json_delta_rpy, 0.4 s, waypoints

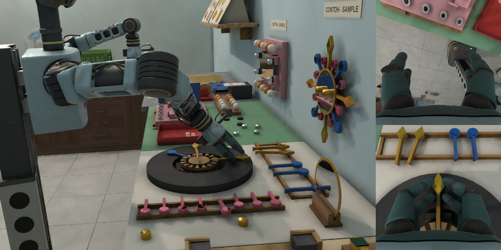R 556 -240 51, 66 -19 -73, -28 -96 0, 13, tips 19 -15 131, 19 15 131, -19 15 131, -19 -14 131. L 382 395 227, 0 0 -100, 0 -100 0, 112, tips 19 66 131, 19 -66 131, -19 -66 131, -19 66 131. Base. Camera 53 -1240 488, 31 90 -29, 94 -34 -4

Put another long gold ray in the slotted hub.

{"right": {"position": {"x": 1.2, "y": 0.1, "z": 23.4}, "grip": 0.15, "thumb": {"thumb_x": 0.0, "thumb_y": -2.0, "thumb_z": 0.0}, "index": {"index_x": 0.0, "index_y": 2.0, "index_z": 0.0}, "middle": {"middle_x": 0.0, "middle_y": 2.1, "middle_z": 0.4}, "ring": {"ring_x": 0.0, "ring_y": -2.6, "ring_z": 0.6}}, "left": {"position": {"x": 0.4, "y": -0.1, "z": 0.0}, "rotation": {"roll": 0.0, "pitch": -0.1, "yaw": 0.0}}}
